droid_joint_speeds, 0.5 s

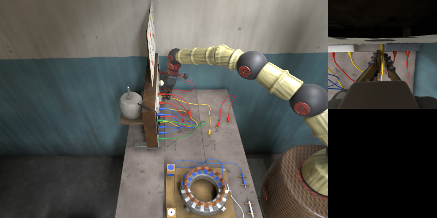R joints 39 56 14 44 11 59 -51, 713 -496 74, 20 5 -98, 12 -99 -3, 7. Torso joints 229. Base. Camera 596 460 984, 10 -68 -73, -99 -11 -3

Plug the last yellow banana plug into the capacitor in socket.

[0.00, -0.04, 0.02, 0.03, 0.01, -0.02, 0.00, 0.82, 0.000, 0.000, 0.000, 0.000]
